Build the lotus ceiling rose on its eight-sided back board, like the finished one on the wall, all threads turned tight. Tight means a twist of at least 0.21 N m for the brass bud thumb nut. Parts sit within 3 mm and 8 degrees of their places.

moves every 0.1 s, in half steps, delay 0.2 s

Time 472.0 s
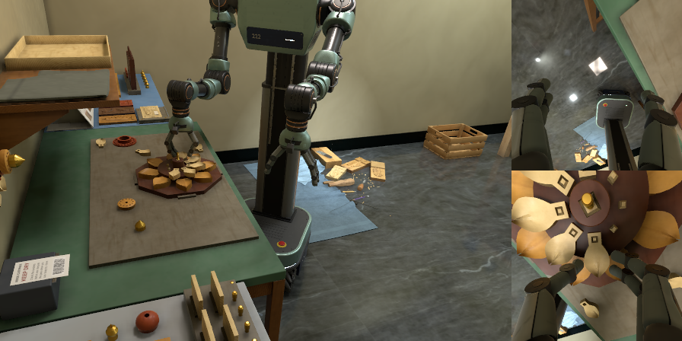C528 R437664582500600500400500506038t500472645i512528646m488526646e461617657 L531642510500600500405500532126t500575645i512426647m488426647e557587585

R513494564500474500500
R519508594500462500500
R522518614500454500500
R525522623500452500500
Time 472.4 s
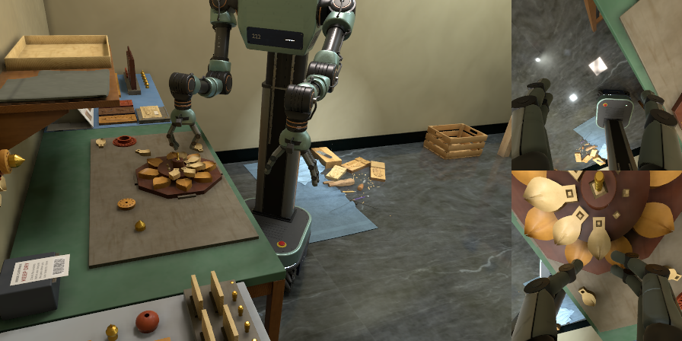C528 R438659589500600500400500496040t500471645i512528646m488528646e463619663 L531642509500600500405500532126t500575645i512426647m488426647e557587585

R522524616500454500500
R518524600502460500500
R515524577502470500500
R508520542500482500500
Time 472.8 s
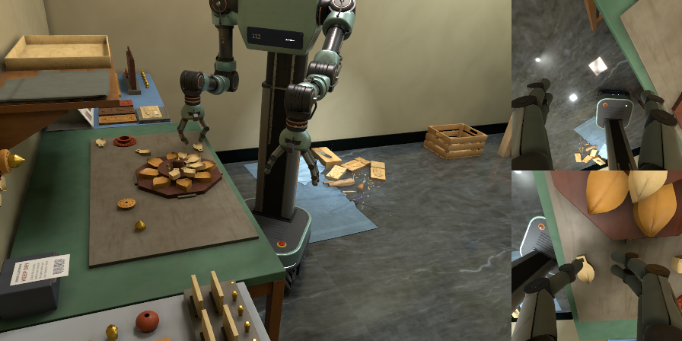C528 R443664614500600499407500462040t500471645i512528646m488528646e469622688 L531642510500600500405500532126t500575645i512426647m488426647e557587585

R503518519
R501512504
R500508502
R500502500
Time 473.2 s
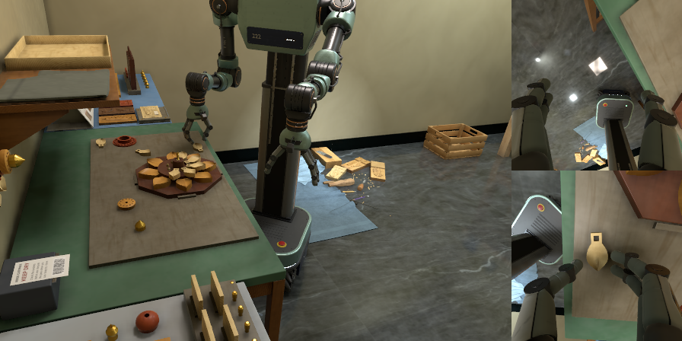C528 R445668624500600499414499448040t500471645i512528646m488528646e470621699 L531642510500600500405500532126t500575645i512426647m488426647e557587585

hold
hold
R500504502t500497500i500503500m500503500
R500510502
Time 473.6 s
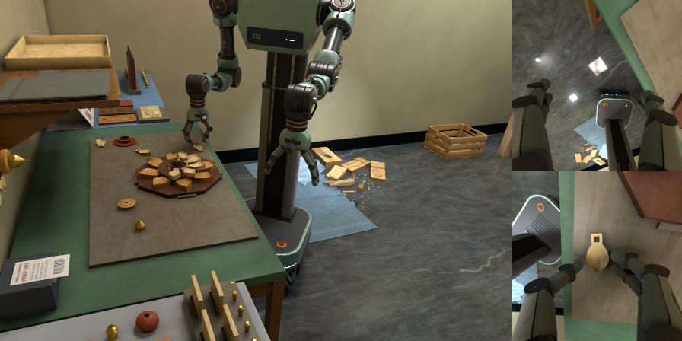C528 R445670624500600500414500449040t500471645i512528646m488528646e470621700 L531642510500600500405500532126t500575645i512426647m488426647e557587585

R502518502502500498500
R502522502
R500518500
R500514500
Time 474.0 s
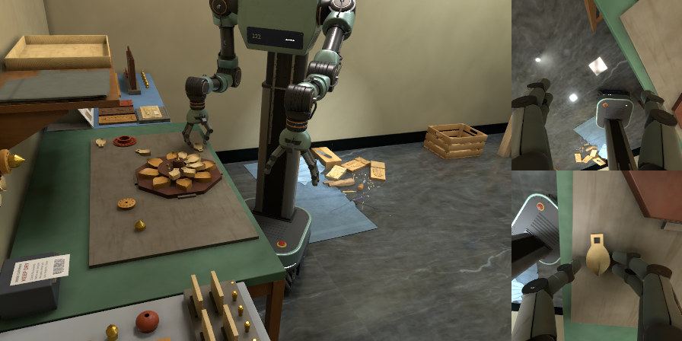C528 R445673624500600501414501449045t500468645i512531646m488531646e470621700 L531642510500600500405500532126t500575645i512426647m488426647e557587585

hold
hold
hold
R502498502498500502500t500508500i500492500m500492500
